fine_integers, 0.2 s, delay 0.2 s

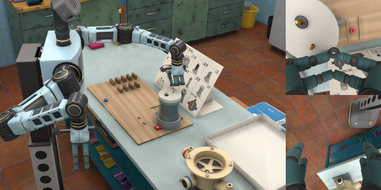R 132 -491 318, 0 0 -100, 0 100 0, 112, tips 19 -66 131, 19 66 131, -19 66 131, -19 -66 131. L 594 130 216, -1 1 -100, -19 98 1, 11, tips 19 14 108, 19 -13 108, -19 -6 107, -19 6 108. Base. Camera 248 -1570 1248, 8 84 -53, 100 -10 0
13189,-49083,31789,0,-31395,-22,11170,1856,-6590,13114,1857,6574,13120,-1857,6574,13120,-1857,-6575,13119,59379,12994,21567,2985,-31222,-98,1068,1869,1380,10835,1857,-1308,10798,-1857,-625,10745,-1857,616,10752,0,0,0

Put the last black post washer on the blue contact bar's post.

13183,-49075,31790,0,-31412,-18,11170,1856,-6583,13117,1857,6567,13123,-1857,6567,13123,-1857,-6567,13123,60394,9180,22643,3130,-31293,-90,0,1869,1162,10709,1857,-935,10557,-1857,-350,10568,-1857,374,10577,-14,16,2
